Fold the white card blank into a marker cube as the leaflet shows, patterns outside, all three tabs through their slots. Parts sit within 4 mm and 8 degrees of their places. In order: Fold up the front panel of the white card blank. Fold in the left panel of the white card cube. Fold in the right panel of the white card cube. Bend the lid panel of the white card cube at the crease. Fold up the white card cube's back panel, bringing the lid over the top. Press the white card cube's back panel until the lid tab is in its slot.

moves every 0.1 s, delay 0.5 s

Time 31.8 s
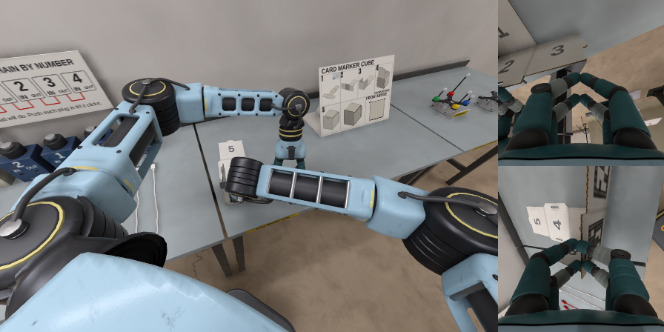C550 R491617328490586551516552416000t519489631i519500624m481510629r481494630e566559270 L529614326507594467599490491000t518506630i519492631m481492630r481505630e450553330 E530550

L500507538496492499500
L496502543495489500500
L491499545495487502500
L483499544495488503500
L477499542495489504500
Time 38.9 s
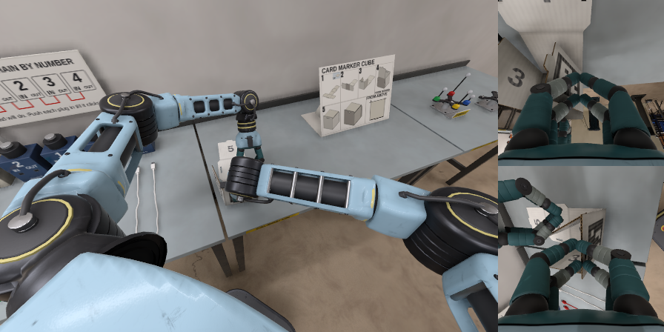C550 R491617327490586551517552416000t519489631i519500624m481510630r481494630e566559270 L503624351509589455598499519000t518505630i519492631m481492630r481505630e439558329 E530550

L504466500503501498500t500514501i500488501m500488501r500514501
L490470504508499497500t500520501i500482501m500482501r500521501
L477479508514497496500e461483496
L468488511518496495500t500509500i500491500m500491500r500511500
L464493513520496494500r500504500
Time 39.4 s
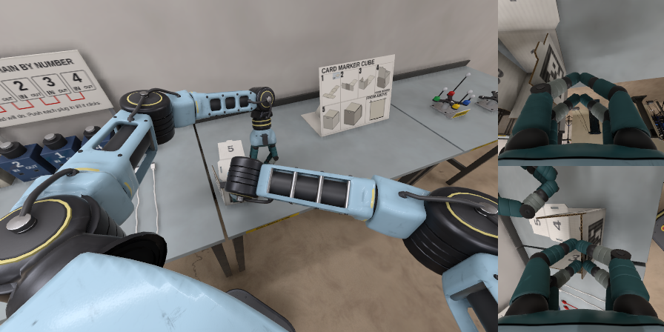C550 R491617327490586551517552416000t519489631i519500624m481510630r481494630e566559270 L513620351510590459599497516000t518506630i519492631m481491630r481505630e446557330 E530550

L464497513519496494500
L467498511518496495500t500499500
L475499508514497496500m500501500r500499500
L484499505509498497500i500501500
L491500503505499499500
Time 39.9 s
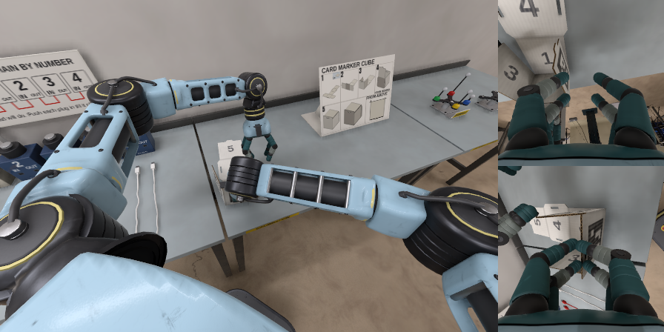C550 R491616328490586551517552416000t519489631i519500624m481510630r481494630e566559270 L505612355516596476598488518034t518525631i519475632m481475631r481525631e431551327 E530550

Lm500501500r500499500
L499500500
hold
hold
R500504502 L506502499500499500500
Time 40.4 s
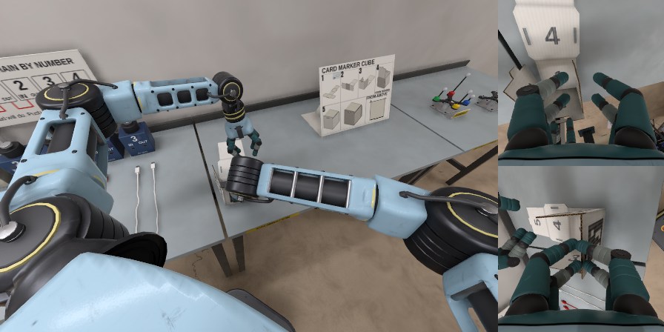C550 R492616328490586551517552416000t519489631i519500624m481510630r481494630e567559270 L495612359522597495596480519033t518524631i519475631m481475631r481525631e418550322 E530550

R500504504 L510506498500498500500
R500504504 L510514498
L508521499
L508521501
L511518502
L512511502
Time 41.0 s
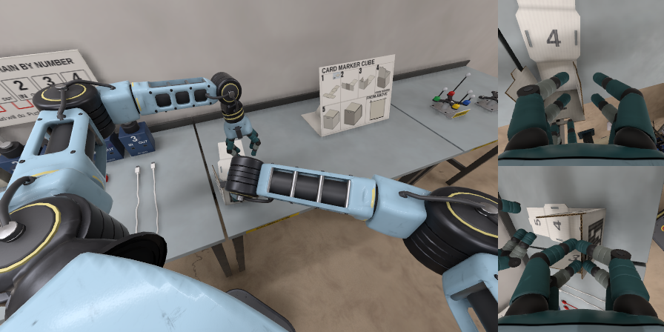C550 R491616328490586551517552416000t519489631i519500624m481510630r481494630e566559270 L496612359522598496596480519033t518524631i519476631m481476631r481524631e419551323 E530550

L511506501
L509502501
L507500501
hold
hold
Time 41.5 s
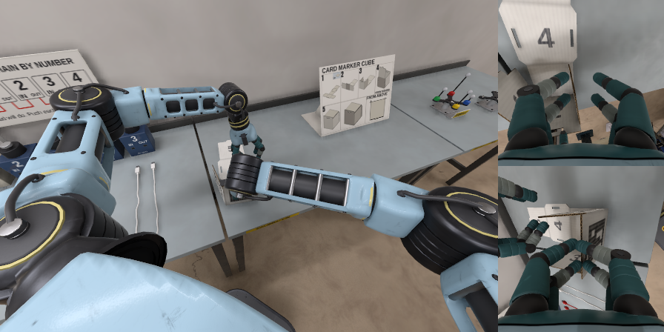C550 R491616329490586551517552416000t519489631i519500624m481510630r481494630e566559270 L500620359521598496596480520033t518524631i519476631m481476631r481524631e423553324 E530550

L497495498
L492489497
L489480497
L485474496
L472477493
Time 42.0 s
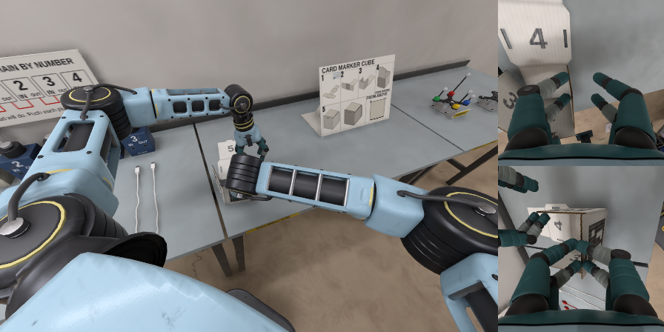C550 R491616329490586551517552416000t519489631i519500624m481510630r481494630e566559270 L502620360521598496596480520033t518524631i519476631m481476631r481524631e425553325 E530550

L456484489
L443491486
L436495485
L437497485
L444500486
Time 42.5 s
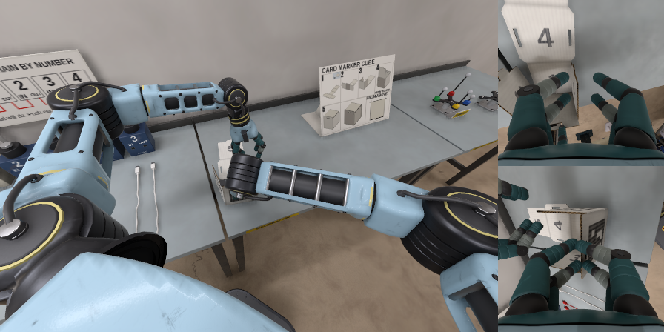C550 R491616329490586551517552416000t519489631i519500624m481510630r481494630e566559270 L497613359522598496596479520033t518524631i519476631m481476631r481524631e419551323 E530550

L459509489
L476517493
L492523498
L502524501
L511518503
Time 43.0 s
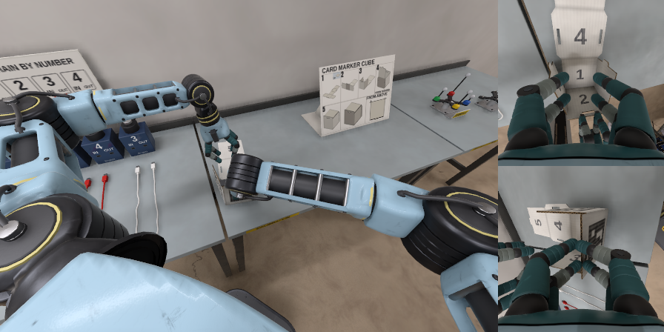C550 R492616329490586551517552416000t519489631i519500624m481510630r481494630e566559270 L474611354522597497596479520033t518524631i519476631m481476631r481524631e401551310 E530550

L516512504
L517506504
L514503503e510498511
L511501502
L509500501
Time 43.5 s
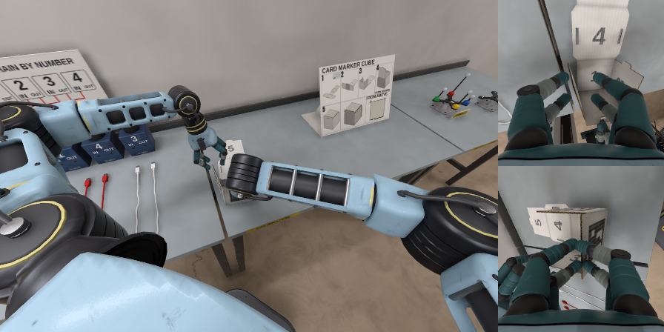C550 R492616329490586551517552416000t519489631i519500624m481510630r481494630e566559270 L470619353522598496596480520033t518524631i519476631m481476631r481524631e400552307 E530550

hold
L503499500
L497496499
L492492498
Ri500511505 L488487500
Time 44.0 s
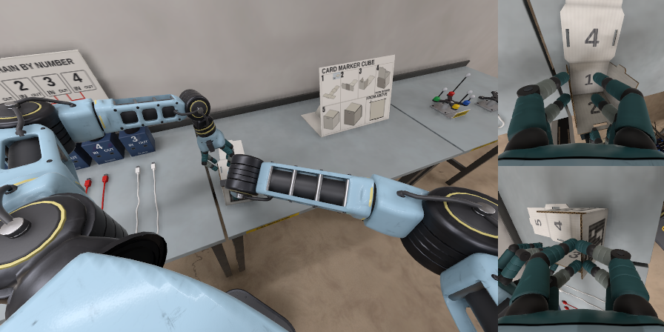C550 R491617329490586551517552416000t519489631i519500624m481510630r481494630e566559270 L475621354521598496596480520033t518524631i519476631m481476631r481524631e403552311 E530550

L487483502t500505500i500494500m500494500r500506500
L487482504t500512500i500488500m500488500r500512500
L488484505r500512500
L489488504
L491492504m500496500
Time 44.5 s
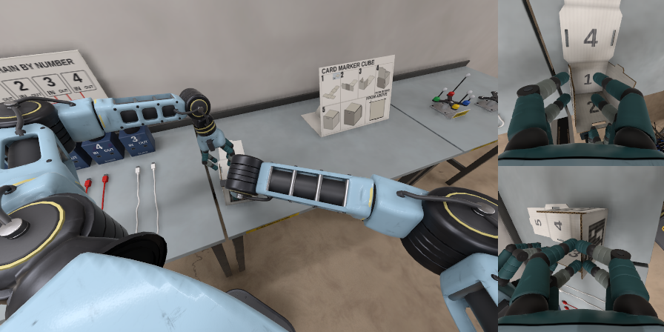C550 R491617329490586551517552416000t519489631i519500624m481510630r481494630e566559270 L474619354522598496596480520033t518524631i519476631m481476631r481524631e402552310 E530550

L494495502
hold
hold
hold
Ri500510506 L503499508503500502500t500506500i500494500m500494500r500506500
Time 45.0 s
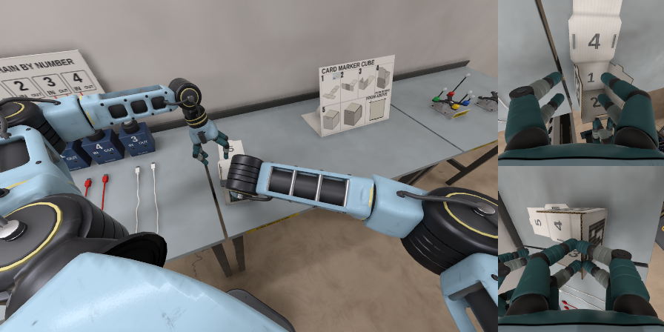C550 R491617329490586551517552416000t519489631i519500624m481510630r481494630e566559270 L469613356522598496596480520055t518536631i519464631m481465631r481536631e400551308 E530550

L507500518506500505500t500518500i500482500m500482500r500518500
L513501531509499508500t500522500i500478500m500478500r500522500
L516502541512498510500
L518504547514498512500i500490499
L518506550515498512500e538498528
L517509552514498512500e541499527
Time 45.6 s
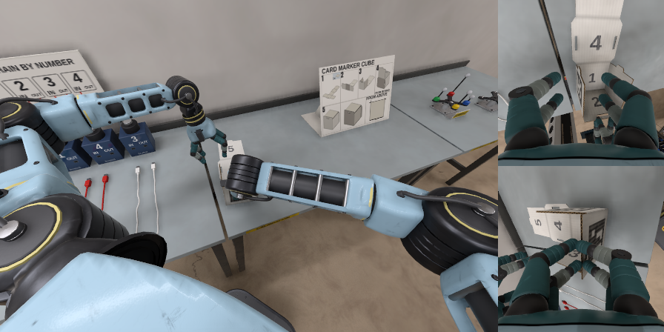C550 R492617329490586551517552416000t519489631i519500624m481510630r481494630e566559270 L468613358521598497596480520061t518539631i519462632m481462631r481539631e401551309 E530550

L515511553514498511500e542499524
L511514553513499510500
L508517552511499508500
L503523549508500506500
L498529546
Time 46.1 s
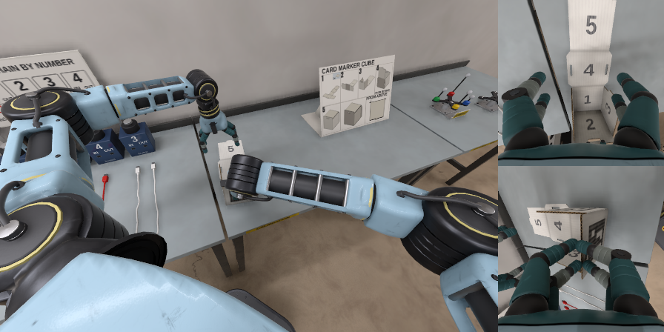C550 R491617329490586551517552416000t519489631i519500624m481510630r481494630e566559270 L474615375506599512598491520101t518559631i519442631m481442631r481558631e414551320 E530550

L495536540
L494540533
L495540523
L496536514
L498529507
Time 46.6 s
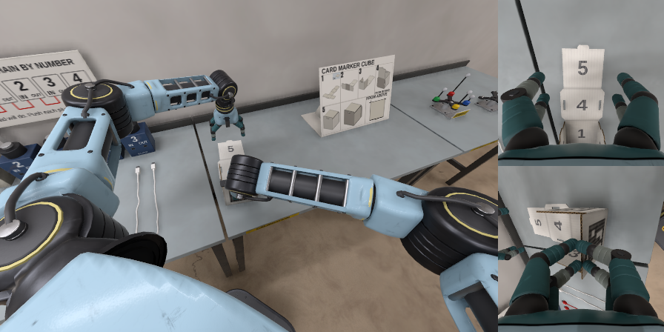C550 R491617329490586551517552416000t519489631i519500624m481510630r481494630e566559270 L477621396495597525598500521102t518559631i519441631m481441631r481559631e431554327 E530550

L499524502
L500520500
L500517499t500495500i500506500m500505500r500495500
L500513499t500489500i500512500m500512500r500488500
L500509499t500489500i500512500
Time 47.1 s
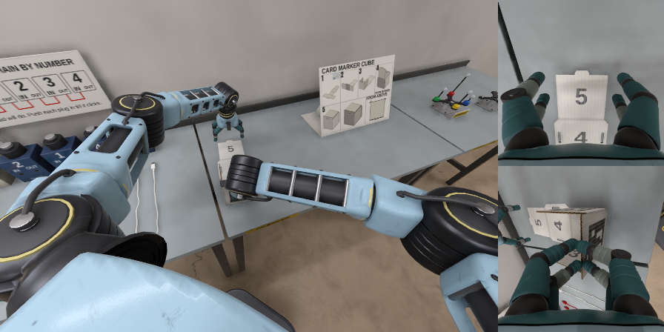C550 R491617329490586551517552416000t519489631i519500624m481510630r481494630e566559270 L475636407494596526598501520102t518559631i519441631m481441631r481559631e443562329 E530550

Lt500489500i500512500m500511500r500489500
Lt500499500i500503500m500503500r500497500
Lt500490500i500517500m500519500r500480500
Lt500479498i500535495m500538495r500460496
Lt500469495i500547487m500552488r500446488
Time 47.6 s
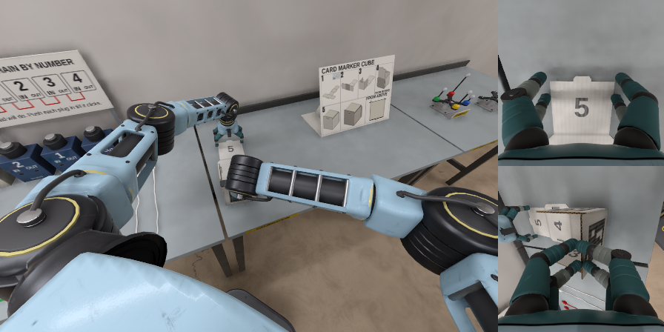C550 R491617329490586551517552416000t519489631i519500624m481510630r481494630e566559270 L475644408494596526598501520088t518552631i519448631m481448631r481552631e446565328 E530550

Lt500478496i500534490m500550490r500448490
Lt500514501i500477503m500509500r500488500
L500500499t500522503m500511500r500487500
L500496499501500500500m500512499r500485499
L500491498503500501500m500514499r500483499
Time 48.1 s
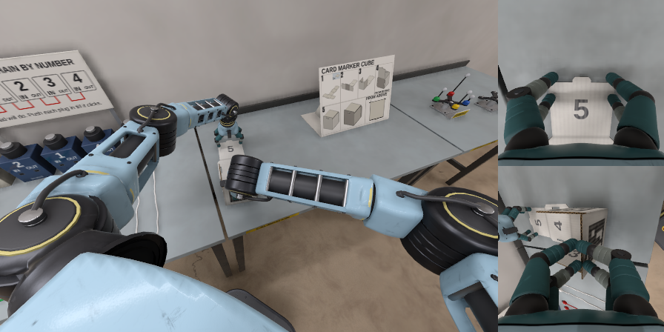C550 R491617329490586551517552416000t519489631i519500624m481510630r481494630e566559270 L475644408494596527598500520043t518533631i519474630m481451631r481551631e446566328 E530550

L500486497505500501500m500516500r500481500
L500482496506500501500m500518500r500479500
L500479495508500502500m500519500r500477500
L501477493510500502500m500521499r500476499
L502474491512500503500m500523499r500474499
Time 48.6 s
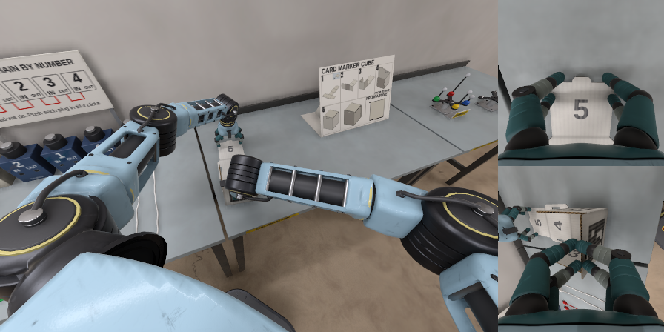C550 R491617329490586551517552416000t519489631i519500624m481510630r481494630e566559270 L475644408494596527598500520061t518540631i519463632m481451631r481551630e445565328 E530550

L503473489513500503500m500525499r500472499
L503473488513500503500m500526499r500470499
L503473487512500502500m500528498r500469498
L503473486512500502500m500530498r500467498
L504473485512500503500m500532497r500466497
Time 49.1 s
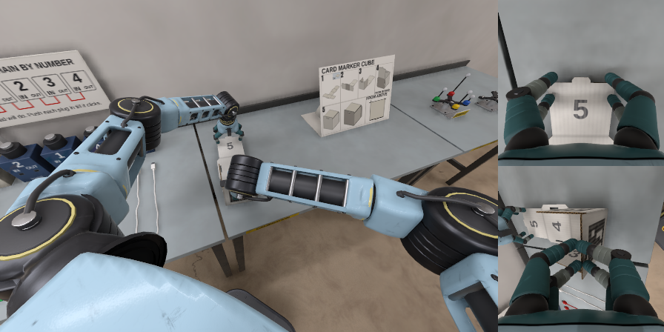C550 R491617329490586551517552416000t519489631i519500624m481510630r481494630e566559270 L475636407492592537598500521065t518541631i519459632m481450630r481550630e435559328 E530550

L504474484512500503500m500533497r500464496e487489496
L504475482511500503500m500535497r500463496
L504475481511500503500m500536496r500461495
L505475479512500503500m500538495r500460494
L505475478512500503500m500540495r500458494
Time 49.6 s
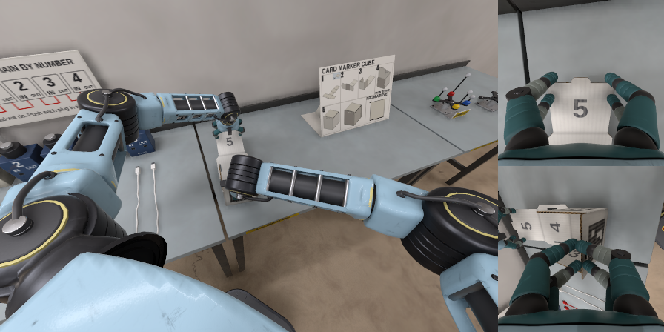C550 R491617329490586551517551416000t519489631i519500624m481510630r481494630e566559270 L476625403489584554598500521065t518541631i519459632m481450630r481550630e426555325 E530550

L505477477512500503500m500541494r500457493
L505480479511500503500m500543493r500456492
L504484482509500502500m500545492r500454491
L503490488m500546492r500453491
L502494493m500547491r500452490
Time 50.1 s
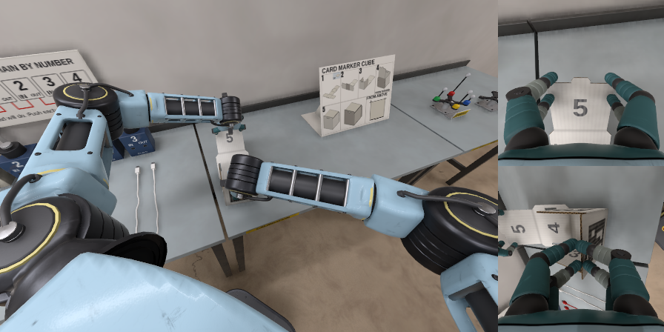C550 R491617329490586551517551416000t519489631i519500624m481510630r481494630e566559270 L477615396486573567598500521065t518541631i519459632m481450630r481550630e421551323 E530550

Lm500548491r500451490
Lm500549490
Lm500550490
hold
Lt500508500i500491500m500544495r500457495
